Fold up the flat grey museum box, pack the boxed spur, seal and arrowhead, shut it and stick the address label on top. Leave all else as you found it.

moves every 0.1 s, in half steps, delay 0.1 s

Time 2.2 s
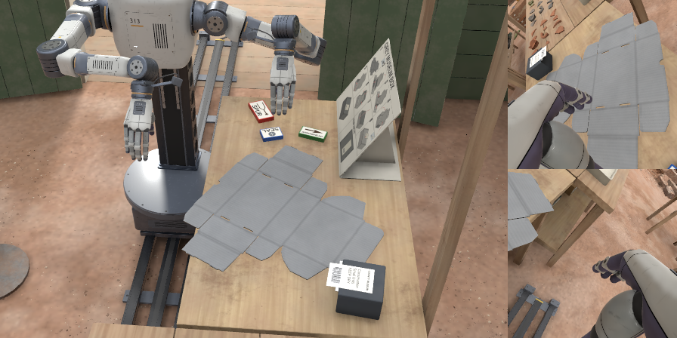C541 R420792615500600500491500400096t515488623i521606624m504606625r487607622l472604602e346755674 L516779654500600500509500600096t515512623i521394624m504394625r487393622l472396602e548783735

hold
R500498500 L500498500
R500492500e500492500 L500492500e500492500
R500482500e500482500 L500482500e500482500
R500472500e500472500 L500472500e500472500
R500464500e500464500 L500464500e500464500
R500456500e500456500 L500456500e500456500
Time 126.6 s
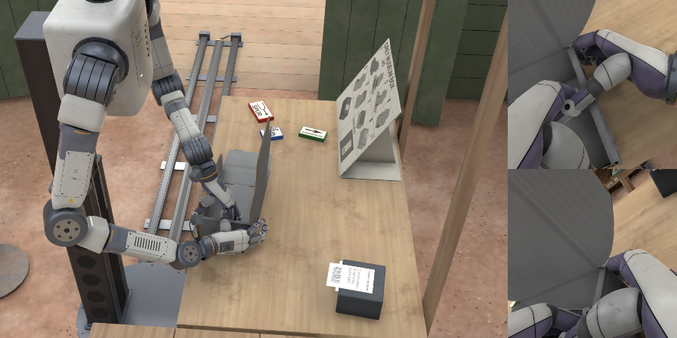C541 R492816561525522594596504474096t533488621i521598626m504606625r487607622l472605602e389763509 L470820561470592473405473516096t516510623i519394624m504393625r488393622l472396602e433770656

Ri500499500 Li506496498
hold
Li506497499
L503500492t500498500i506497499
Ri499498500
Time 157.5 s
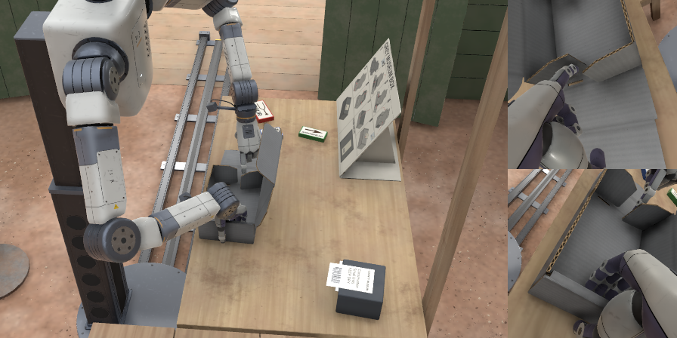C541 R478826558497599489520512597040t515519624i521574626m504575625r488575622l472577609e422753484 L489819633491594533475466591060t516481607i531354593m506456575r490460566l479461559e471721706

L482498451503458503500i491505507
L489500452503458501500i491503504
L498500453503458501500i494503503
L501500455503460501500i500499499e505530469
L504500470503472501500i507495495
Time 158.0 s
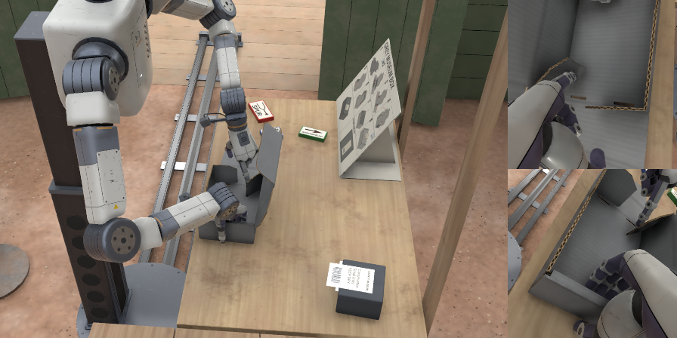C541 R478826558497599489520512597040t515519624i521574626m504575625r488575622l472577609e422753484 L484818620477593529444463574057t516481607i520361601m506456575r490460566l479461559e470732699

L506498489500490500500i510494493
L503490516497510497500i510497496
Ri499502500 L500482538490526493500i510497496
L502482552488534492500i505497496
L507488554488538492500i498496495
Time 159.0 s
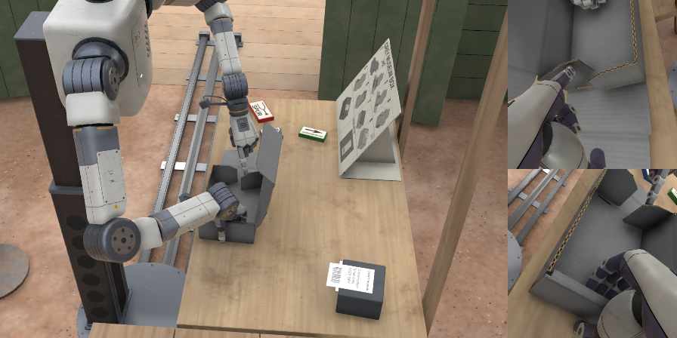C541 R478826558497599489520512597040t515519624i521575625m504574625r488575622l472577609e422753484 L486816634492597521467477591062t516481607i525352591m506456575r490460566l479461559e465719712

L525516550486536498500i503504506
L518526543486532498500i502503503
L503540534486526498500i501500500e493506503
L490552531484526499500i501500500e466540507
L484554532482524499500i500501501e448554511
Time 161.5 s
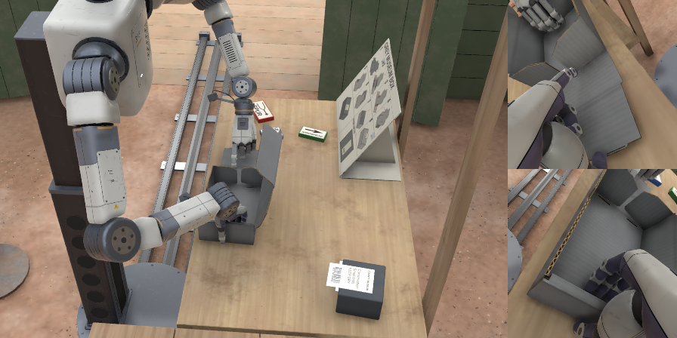C541 R478826558497599488520512597038t515519624i521572625m504573625r488575622l472577609e422753484 L487826644501600502504498600063t516484609i526356597m506456575r490460566l479461559e463717714

L498462468e515478500
Ri500508502 L498466461e518480496
Ri500509502m500504501 L498470457e523482492
Ri500510502 L498474453e525490486
Ri500510501 L496480449e527492483
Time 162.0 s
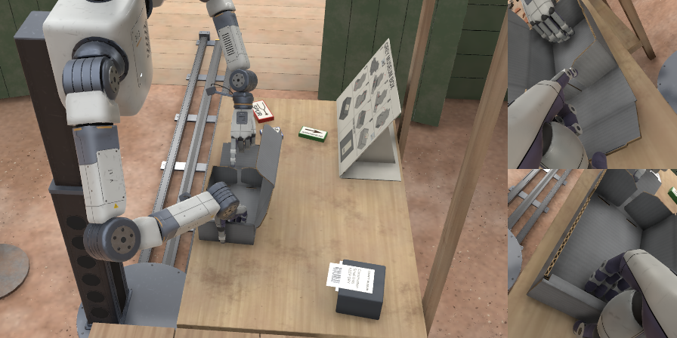C541 R478826558497599488520512597038t515519624i521572626m504573626r488575622l472577609e422753484 L486817639502600502504498600063t517484608i526356597m506456575r490460566l479461559e467711714

Ri500511501 L495486447e528498480
L495494447e527502478
Ri500511501 L497502464
hold
hold
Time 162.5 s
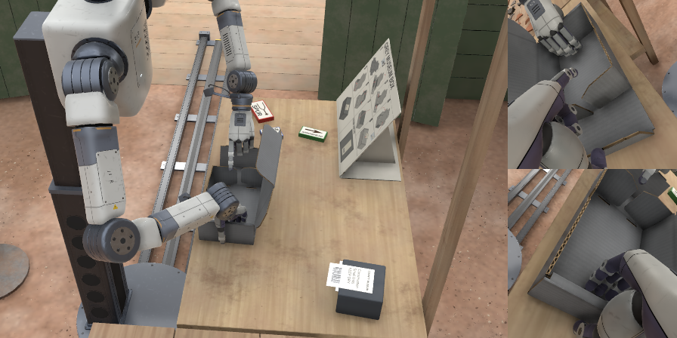C541 R478826557498599488520512597040t515519624i521573625m504576625r488575622l472577609e422753484 L485813630501600503504497600059t517480606i526356597m506456575r490460566l479461559e472710711

Ri500511501m500501501 L501510497
hold
hold
Rm500501501 L509506542503498501500
Ri500512502 L515502585505496502500
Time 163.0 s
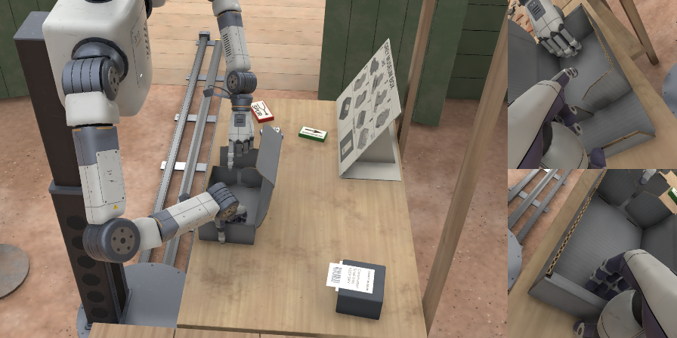C541 R478826557498599488520512597040t515519624i521573625m504576625r488575622l472577609e422753484 L485813630501600502504498600059t517480606i526356597m506456575r490460566l479461559e471710712

Rm500500501 L521496616510492502500
L522492620512492503500
L526492618516494501500
Rm500500501 L529494614518494501500e462470528
Ri499513501 L532500611521494501500e473470522
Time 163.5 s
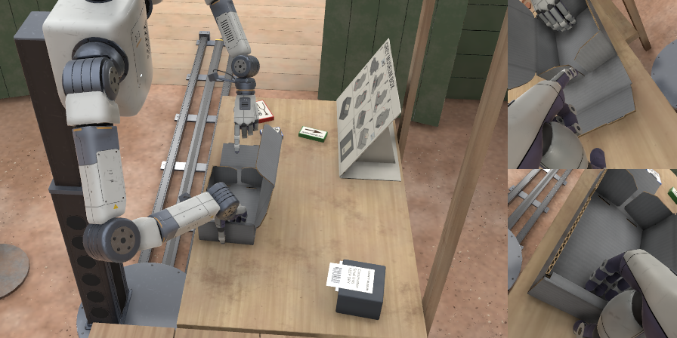C541 R478826557498599488520512597040t515519624i521573625m504575625r488575622l472577609e422753484 L490812657500599512499488599059t517481607i526356597m506456575r490460566l479461559e458703722

L530512607525494502500
L523536588525498502500
Ri500514501m500499501 L514558559525500502500
L508568518519500502500
L505560482
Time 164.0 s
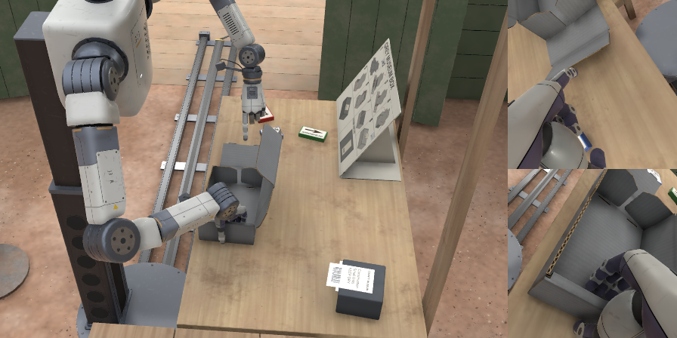C541 R478826557498599488520512597040t515519624i521573625m504575625r488575622l472577609e422753484 L494819679498595530496470595059t517481607i526356597m506456575r490460566l479461559e460704721

L498548453496500500500
Ri500515501m500499501 L493534437484500499500e518528481
L491522429479500499500
Rm500498501 L493510428482500499500
L495488432487500500500
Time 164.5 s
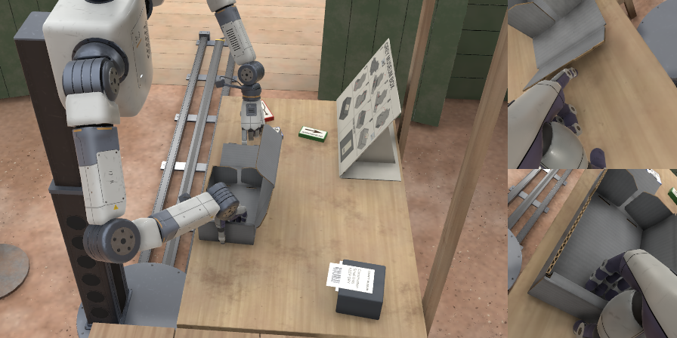C541 R478826557498599488520512597040t515519624i521573625m504575625r488575622l472577609e422753484 L493828667499597523496477597059t517481607i526356597m506456575r490460566l479461559e464711716

Ri500516501 L496466440491500500500i501500501
L498450448493500499500
L497446451491500500500i502498498
L495448447491500500500i502496496e504476505
Ri499517501 L495454441492500502500i502496496e511480499
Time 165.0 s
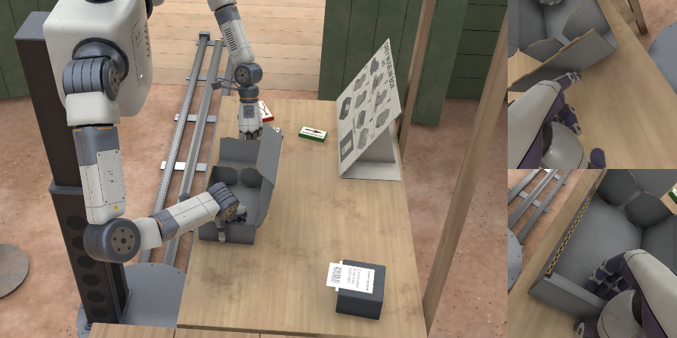C541 R478826557498599488520512597040t515519624i521573625m504575625r488575622l472577609e422753484 L491819654500599515496485599057t517481607i526361602m506456575r490460566l479461559e465707717

Rm500498501 L495462436492500502500i501496496e516488492
L495472436492500502500i501496496
Ri500517501 L497484455
Li499496495
Ri500517501
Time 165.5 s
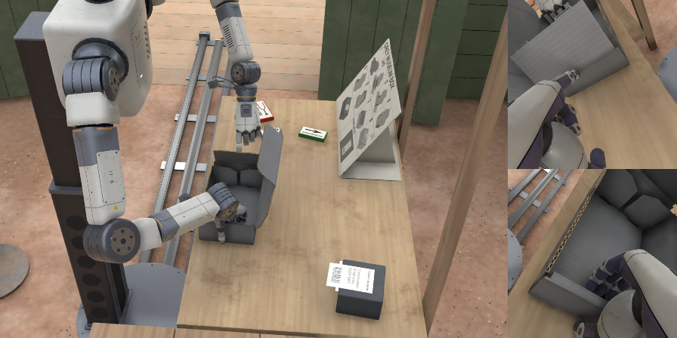C541 R478826557498599488520512597040t515519624i521574625m504575625r488575622l472577609e422753484 L489812641499599510496490599058t517481607i527358599m506456575r490460566l479461559e468706715

Rm500498501 Li498497495
Ri500518501 Li499497495
L507506510i499497495
L510510531504500500500i501498498
Rm500498500 L511520548506500499500i502500501
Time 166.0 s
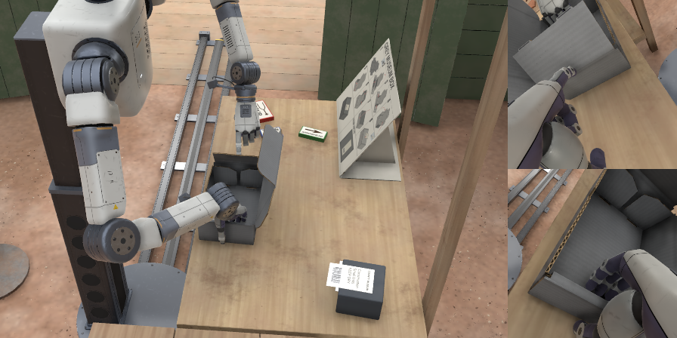C541 R478826557498599488520512597040t515519624i521574625m504575625r488575622l472577609e422753484 L489812642499600510496490599060t517481607i526354593m506456575r490460566l479461559e467705716

L510528555507500501500i502503505
Ri500518501 L508526540496498502500i502504506
Ri500518501 L505510520476496500500i501506508e443530524
Rm500501500 L502498504457492498500i500504504
L500490500446490497500i499498498
